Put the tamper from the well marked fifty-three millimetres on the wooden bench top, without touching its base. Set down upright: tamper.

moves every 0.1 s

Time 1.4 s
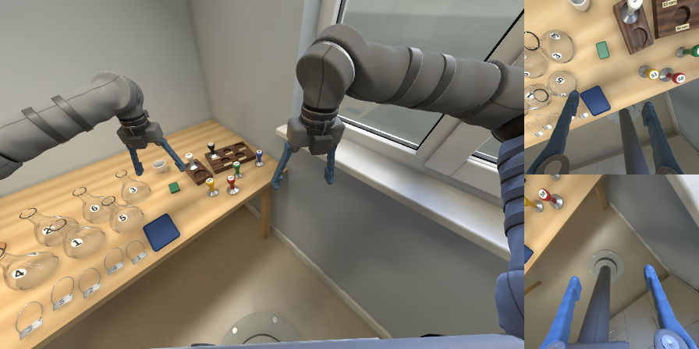C546 R523582324500600500599500514124e605530312 L411604357500600500599500515124e366552288

L500500500500500500493
L503501507502500500500
L507502519505500501482
L513504534509500501500
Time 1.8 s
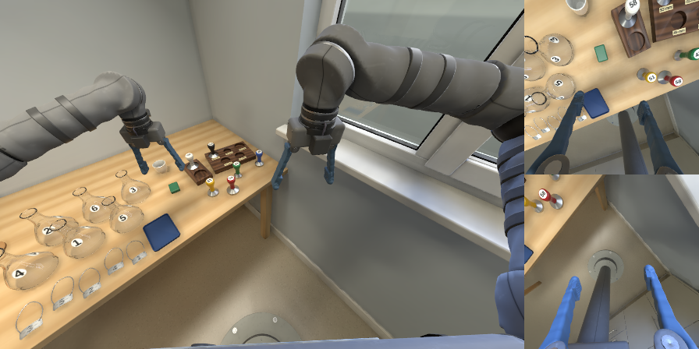C546 R523582324500600500599500514124e605530312 L412605361500600503599500515106e367552289

L518506547512500502488
L521508555514500502500
L522509559516500502489
L522509560516500502500
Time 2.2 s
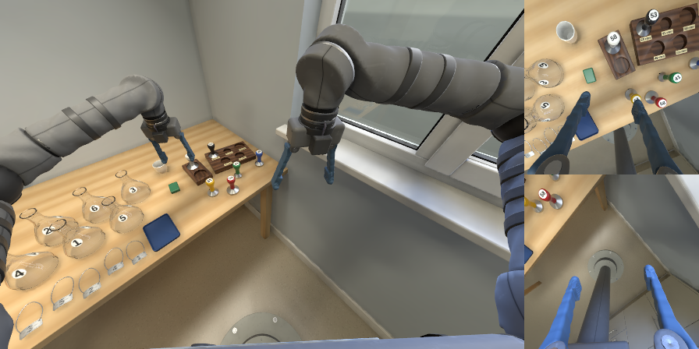C546 R523582324500600500599500514124e605530312 L419607379497598518599500515084e374556297

L521511560517500502488
L521512560517500502500
L520514560517500502493
L519516559517500503500
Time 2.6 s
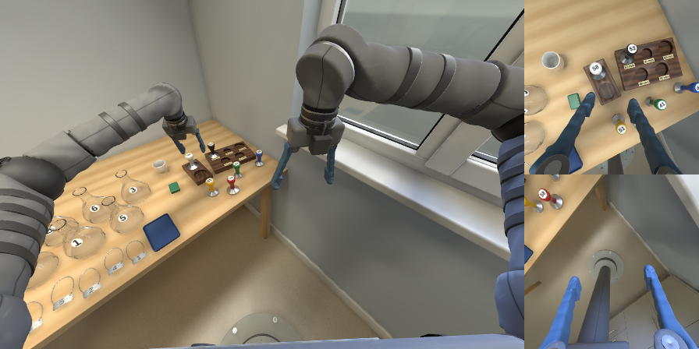C546 R523582324500600500599500514124e605530312 L425611399495593535599500515065e384561305

L517518559517500503500
L515522558518500503500
L513525557518500502500
L509528550516500502500
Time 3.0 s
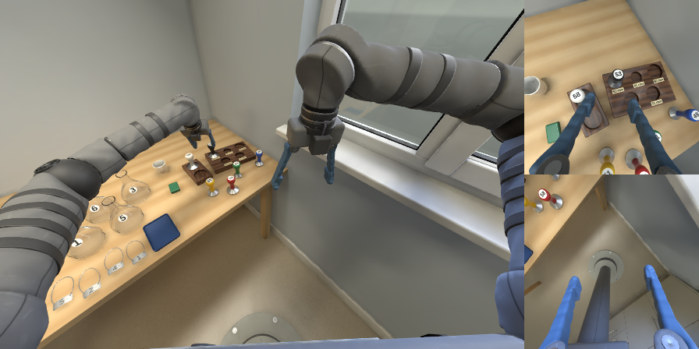C546 R523582324500600500599500514124e605530312 L430619419492585552599500515065e395568311

L505527541514500502500
L502521527511500502500
L500512515
hold
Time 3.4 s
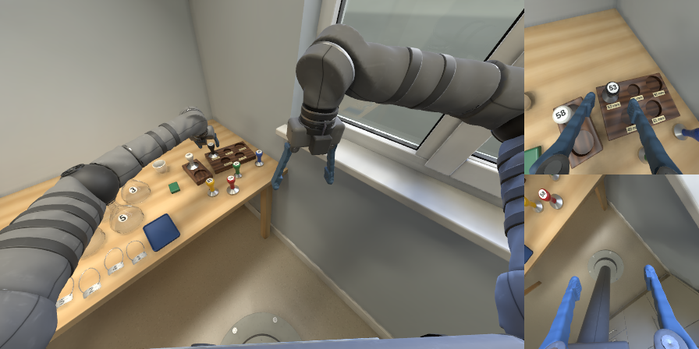C546 R523582324500600500599500514124e605530312 L431625428490579560599500515065e402573313

hold
hold
L500502501
L499509508
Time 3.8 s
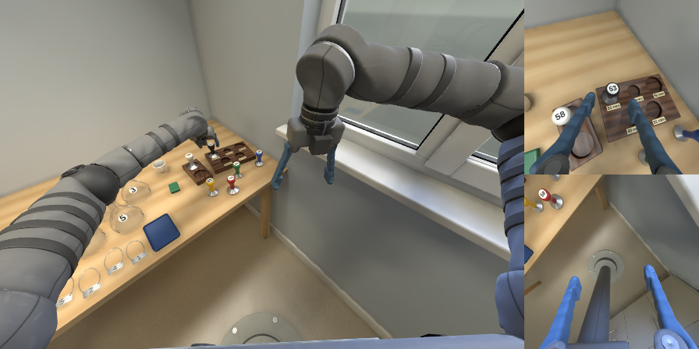C546 R523582324500600500599500514124e605530312 L431625428490579561599500515065e402573312

L498517516
L498527525500500499500
L497532528
L497530525
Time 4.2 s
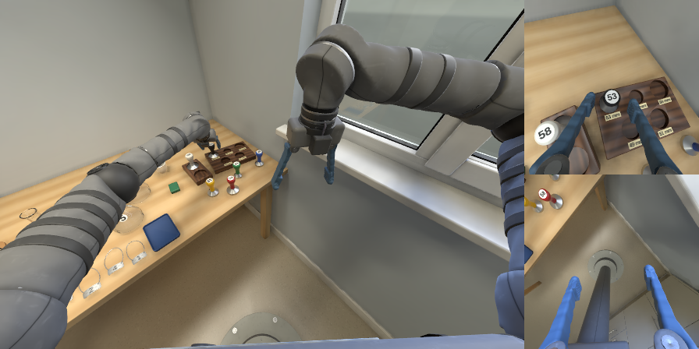C546 R523582324500600500599500514124e605530312 L430634436491579561599499515065e412575316

L497523518
L498513510
L499506505
hold
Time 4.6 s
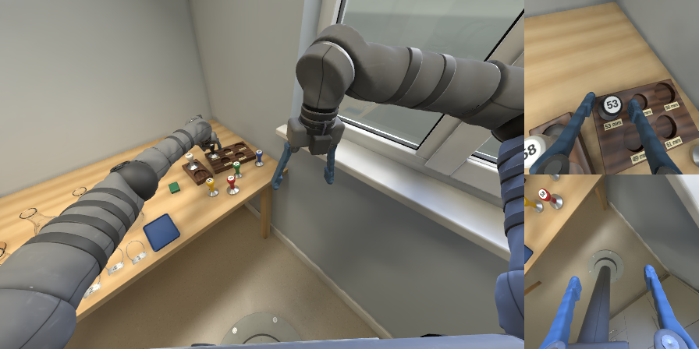C546 R523582324500600500599500514124e605530312 L430639440491579561599499515065e422576318

L500501501500500500460
L500500500500500500460
L500500500500500500460
hold
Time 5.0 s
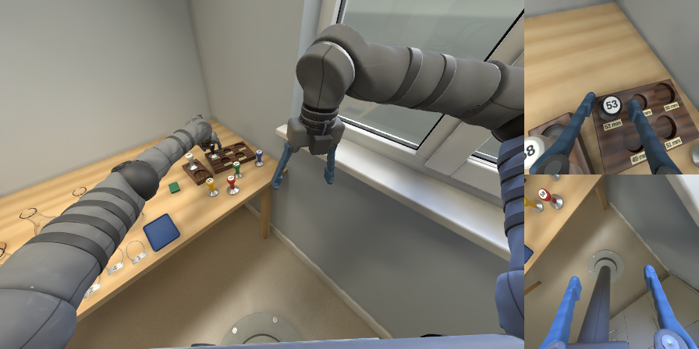C546 R523582324500600500599500514124e605530312 L430639440491579561599499515064e423576318

hold
L500500500500500500460
L500500500500500500469
hold
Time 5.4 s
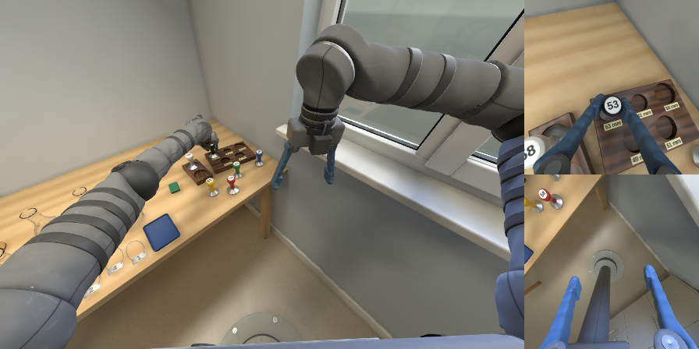C546 R523582324500600500599500514124e605530312 L430639440491579561599499515028e423576318

hold
hold
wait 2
L500485500
L500470498
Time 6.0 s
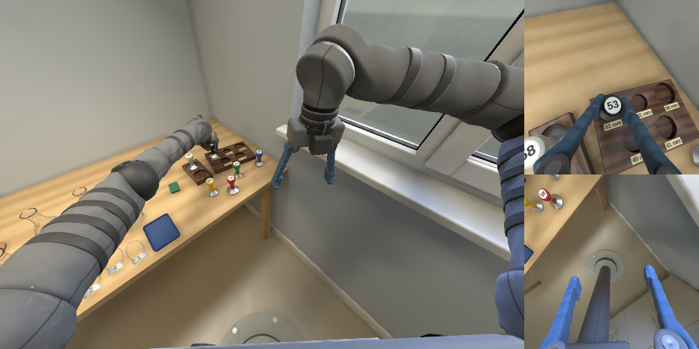C546 R523582324500600500599500514124e605530312 L430639440491579561599499515028e422575318

L501462490
L502466477e453492489
L500476462
L498484449
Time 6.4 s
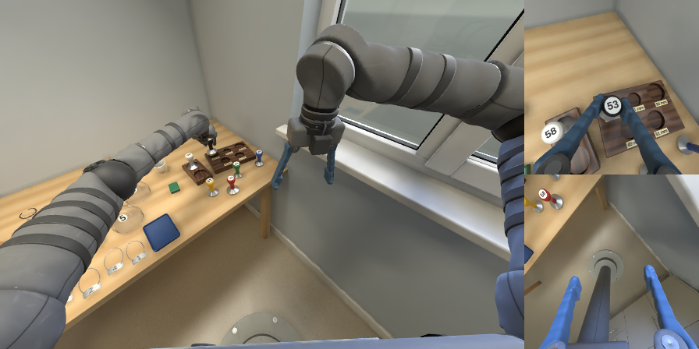C546 R523582324500600500599500514124e605530312 L430627434491579561599500515028e408573315

L496491440
L495496437
L493499437499500500500e448502467
L490500437e453500467
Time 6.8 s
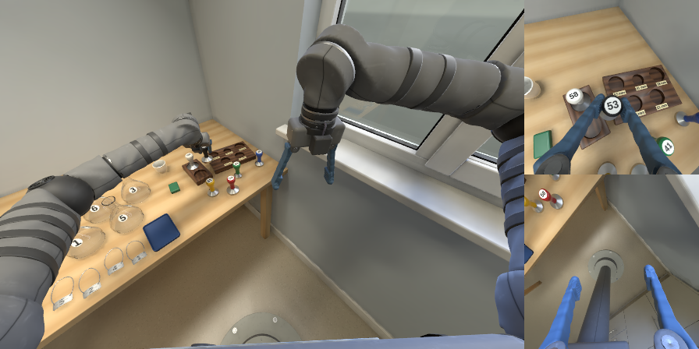C546 R523582324500600500599500514124e605530312 L429625413491578562599500515028e388575304

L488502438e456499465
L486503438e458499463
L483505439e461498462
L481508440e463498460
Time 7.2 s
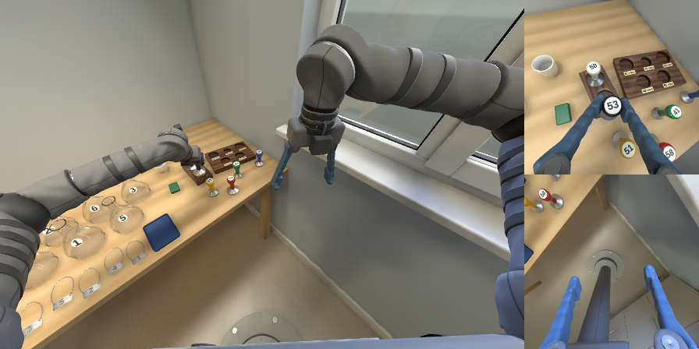C546 R523582324500600500599500514124e605530312 L425626392491578561599500515028e373575292

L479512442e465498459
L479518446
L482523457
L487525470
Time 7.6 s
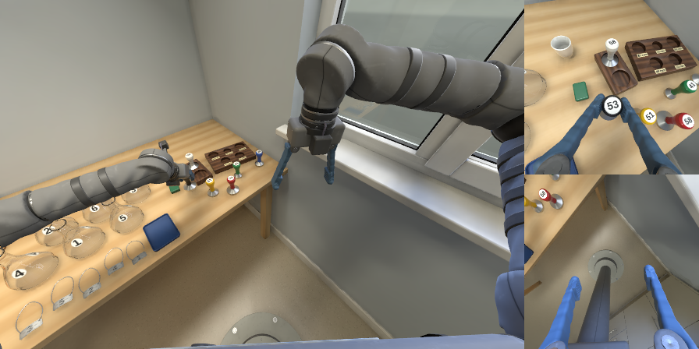C546 R523582324500600500599500514124e605530312 L418631374491579561599500515024e362575278

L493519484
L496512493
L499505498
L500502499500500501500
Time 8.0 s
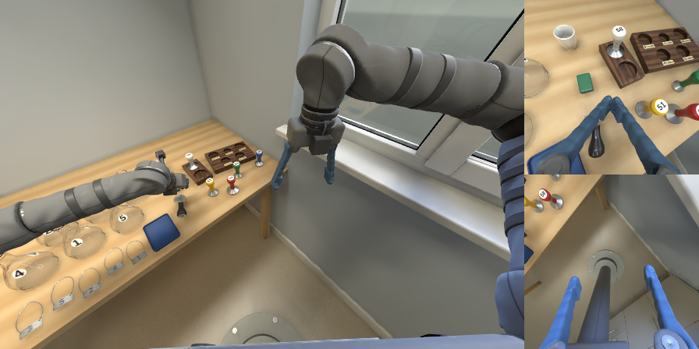C546 R523582324500600500599500514124e605530312 L416636370491579561599500515000e361576274

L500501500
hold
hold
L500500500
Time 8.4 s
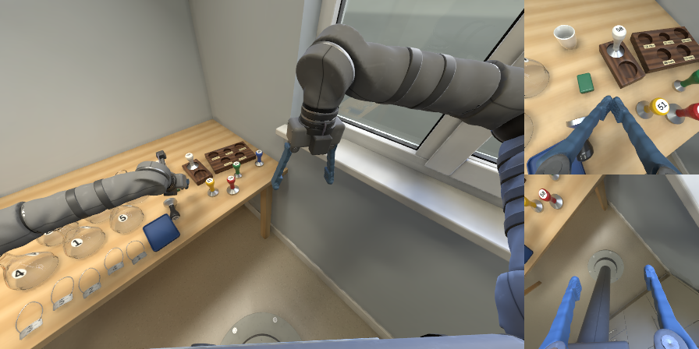C546 R523582324500600500599500514124e605530312 L416637370490579561599500515000e361576275

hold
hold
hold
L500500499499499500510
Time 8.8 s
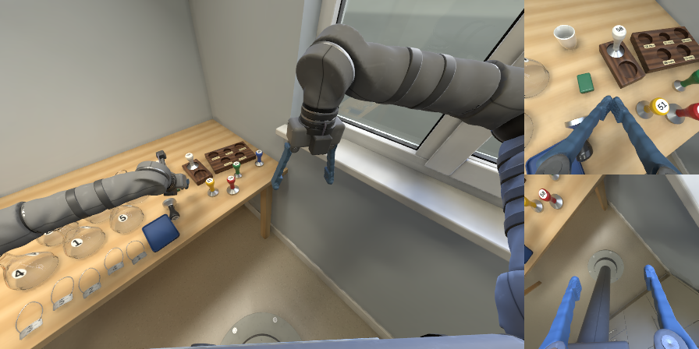C546 R523582324500600500599500514124e605530312 L416636370490579561599500515000e361576275

L500498493496497499500
L500497486491493498520
L500496479487490497500
L499496476484488497528
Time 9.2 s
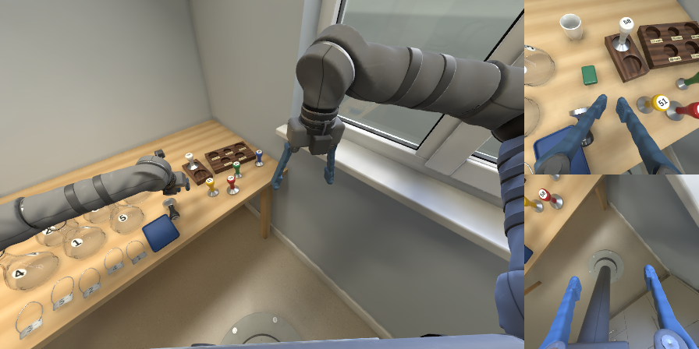C546 R523582324500600500599500514124e605530312 L416636365488585552597500523026e361575276

L498497474483488497500
L497498473482487497511
L496499473482487497500
L495500473481487497511
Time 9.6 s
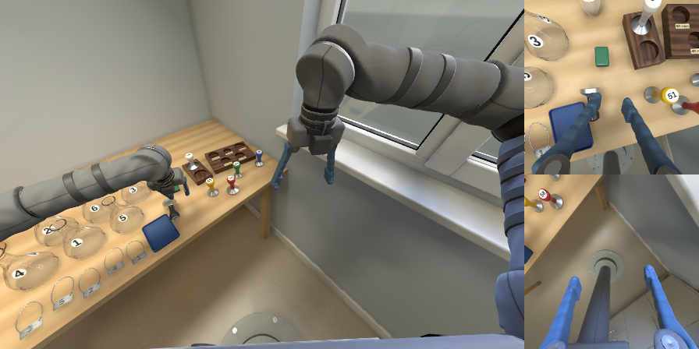C546 R523582324500600500599500514124e605530312 L415635356485594532593502537047e362572279

L494502473481487497500
L493504473481487497500
L493507475482487497500
L493510477483487497500
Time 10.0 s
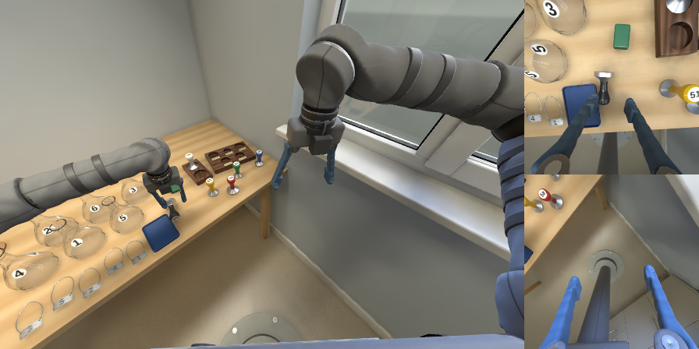C546 R523582324500600500599500514124e605530312 L413637347486599510587508549052e363569282

L494513482484488497500
L495515487485489498500
L497511493489493499500
L499506497
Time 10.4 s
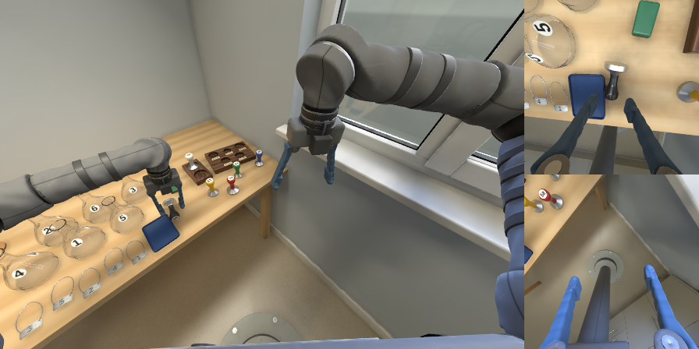C546 R523582324500600500599500514124e605530312 L411641343488599492581514557052e365569284

hold
hold
hold
L498512499
L497524499501500499500
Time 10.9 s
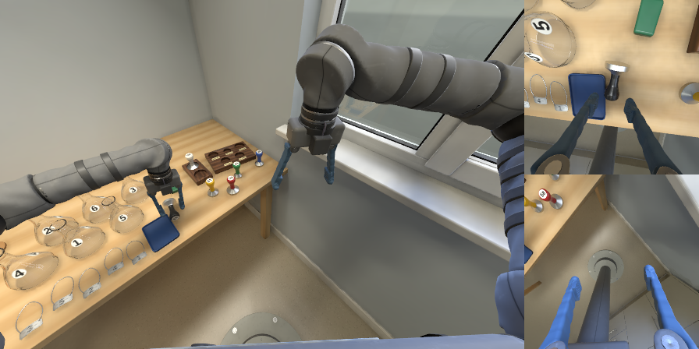C546 R523582324500600500599500514124e605530312 L411643343488599492581514557052e365569285

L495531498
L496529498
L497522498
L498516499
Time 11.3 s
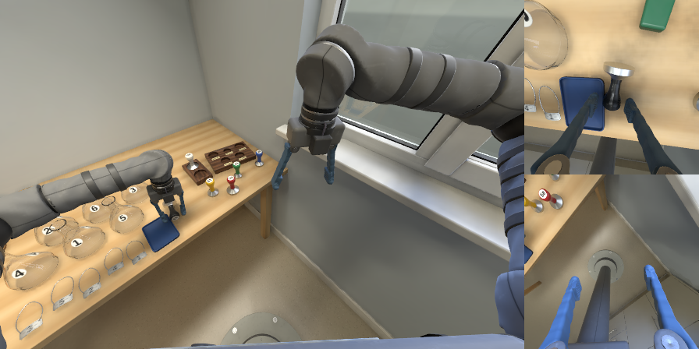C546 R523582324500600500599500514124e605530312 L410652342489599492581513558052e365574283

L499509499
hold
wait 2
L500500500500500500460
L500500500500500500460
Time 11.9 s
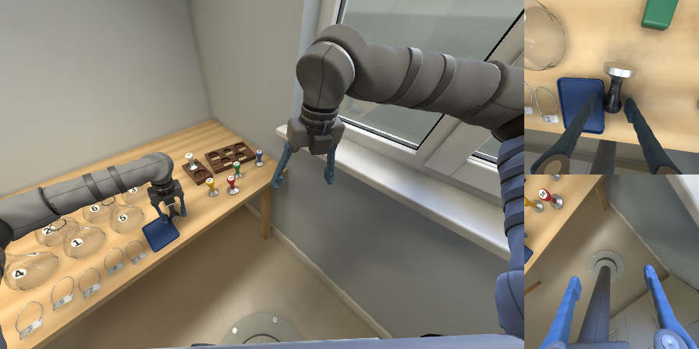C546 R523582324500600500599500514124e605530312 L410654342489599492581513558052e365575283

L500500500500500500460
hold
L500500500500500500460
L500500500500500500490
L500500500500500500490
L500500500500500500490
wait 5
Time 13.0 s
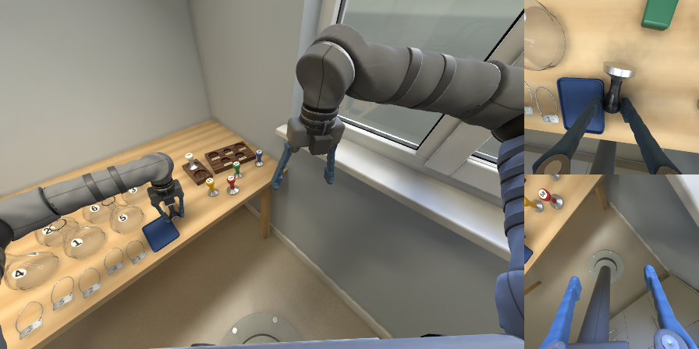C546 R523582324500600500599500514124e605530312 L410654342489599492581513558035e365575283

L499493502
L497485504500500499500
L495476510502500497500
L492472515504500495500
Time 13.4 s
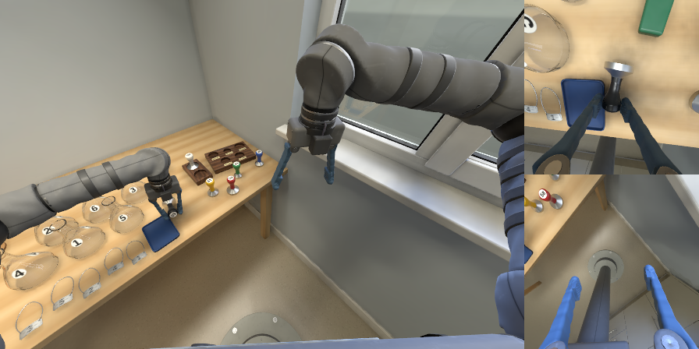C546 R523582324500600500599500514124e605530312 L409649344491599493581511558035e365573283

L489472520505500493500
L486474524505500493500
L484478526504500494500
L483484527503500496500
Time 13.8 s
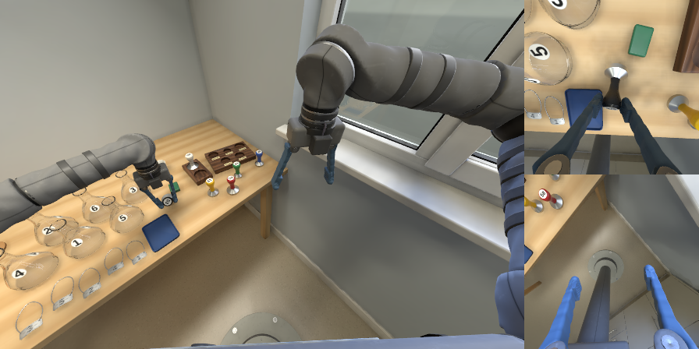C546 R523582324500600500599500514124e605530312 L404640352499600498581502558035e363570281

L484490525
L485495523
L486499520
L488503517
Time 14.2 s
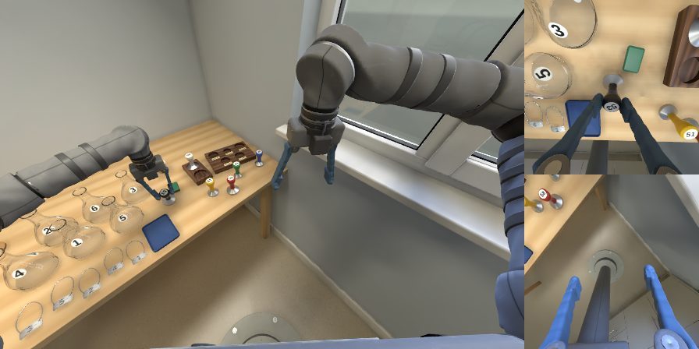C546 R523582324500600500599500514124e605530312 L399638359501600499581500558035e364569283

L491505512
L493506508
hold
L498505501500500501500
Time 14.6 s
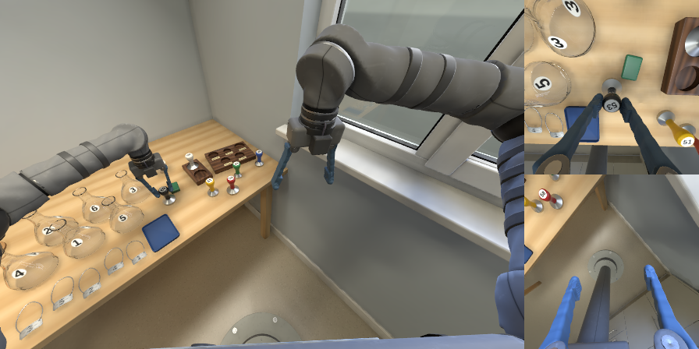C546 R523582324500600500599500514124e605530312 L397639363501600500581499558034e366570285

L500504499
hold
hold
L499503501
L497503504
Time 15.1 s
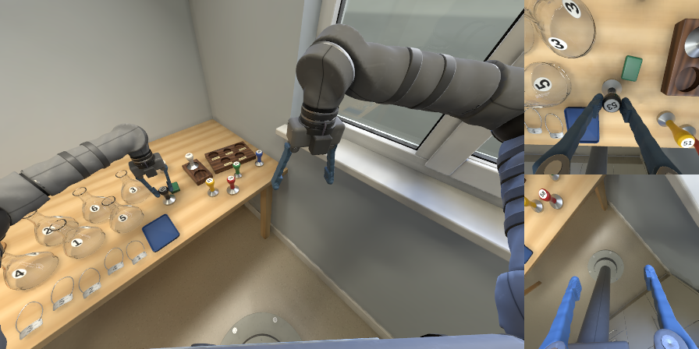C546 R523582324500600500599500514124e605530312 L396639363500600500581500558034e366570285

L496503505
L496502504
L498501502
hold
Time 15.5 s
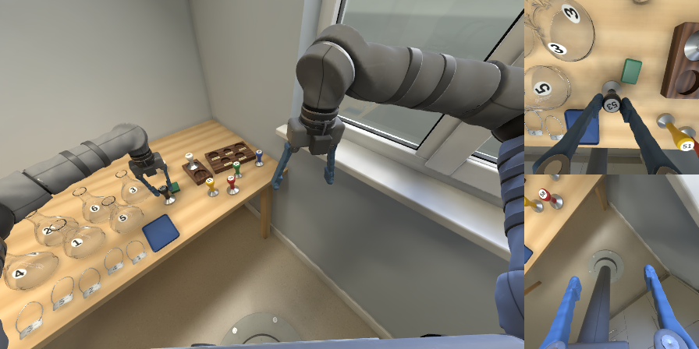C546 R523582324500600500599500514124e605530312 L395639364500600500581500558034e367570286

hold
hold
L500501501500500500536
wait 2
L500501500
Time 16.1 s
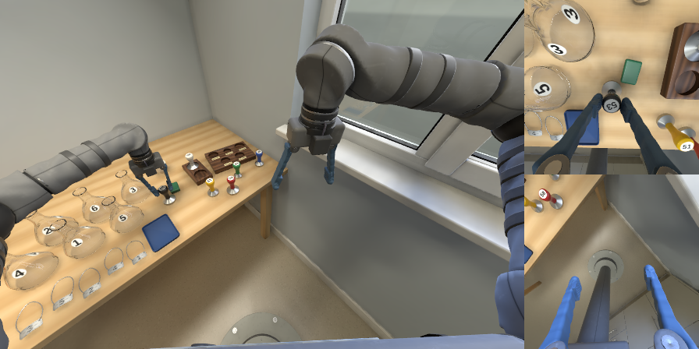C546 R523582324500600500599500514124e605530312 L395640365500600500581500558046e367570286

hold
hold
L500491500
L500476500
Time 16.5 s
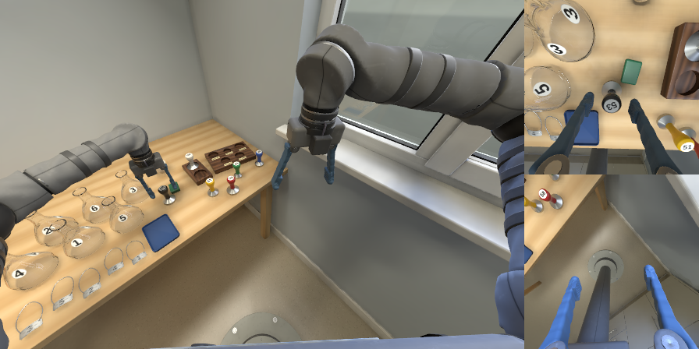C546 R523582324500600500599500514124e605530312 L395639364500600500581500558070e367570286

L500457500
L500443500
L500436501
L500437501
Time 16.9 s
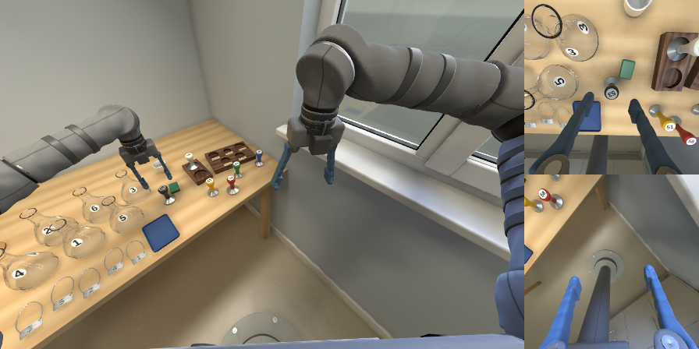C546 R523582324500600500599500514124e605530312 L395622364500600500581500558070e366563286

L500451500
L500471500
hold
hold
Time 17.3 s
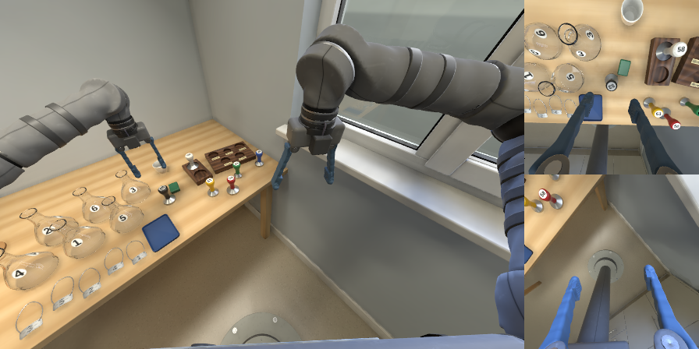C546 R523582324500600500599500514124e605530312 L395610365500600500581500558070e366556287

L500500500
hold
hold
hold
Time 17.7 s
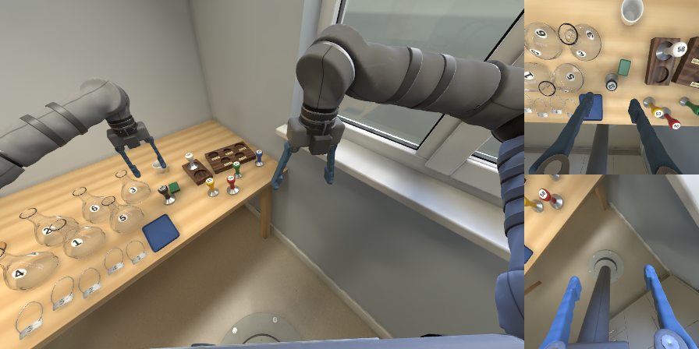C546 R523582324500600500599500514124e605530312 L395610365500600500581500558070e366556287

hold
hold
hold
hold
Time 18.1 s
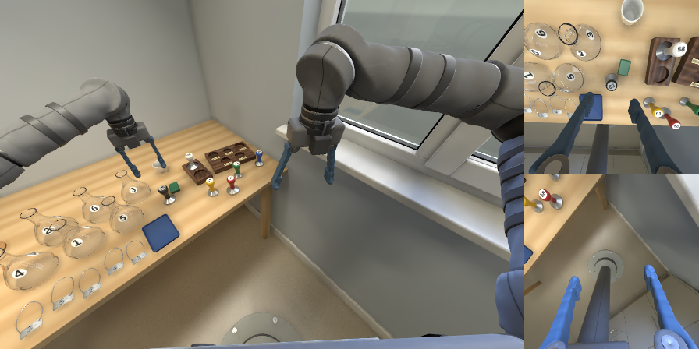C546 R523582324500600500599500514124e605530312 L395610365500600500581500558070e366556287

done
